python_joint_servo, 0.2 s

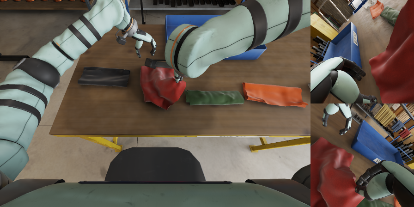R joints 116 50 -92 132 110 -106 162, 393 -77 145, -8 5 -100, 93 -36 -9, 0, tips 13 39 103, 17 50 105, 4 51 104. L joints 74 35 -45 77 108 -85 2, 576 42 98, -3 2 -100, -33 94 3, 45, tips 12 -11 104, 18 -68 105, 3 -68 105. Torso joints 231. Base. Head 0 55. Camera 136 0 475, 45 0 -89, 0 -100 0
right.servo_j([2.018, 0.881, -1.602, 2.309, 1.911, -1.843, 2.824])
right.gripper.move(0.000)
right.move_thumb(0.013, 0.039, 0.103)
right.move_index(0.017, 0.050, 0.105)
right.move_middle(0.004, 0.051, 0.104)
left.servo_j([1.286, 0.612, -0.793, 1.339, 1.881, -1.488, 0.035])
left.gripper.move(0.045)
left.move_thumb(0.012, -0.011, 0.104)
left.move_index(0.018, -0.068, 0.105)
left.move_middle(0.003, -0.068, 0.105)
torso.move(0.231)
base.move(0.000, 0.000, 0.000)
head.move(0.000, 0.959)

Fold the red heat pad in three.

right.servo_j([2.019, 0.883, -1.600, 2.315, 1.911, -1.842, 2.819])
right.move_thumb(0.014, 0.046, 0.100)
right.move_index(0.018, 0.046, 0.103)
right.move_middle(0.004, 0.049, 0.103)
left.servo_j([1.287, 0.579, -0.791, 1.316, 1.875, -1.477, -0.004])
left.move_thumb(0.012, -0.010, 0.104)
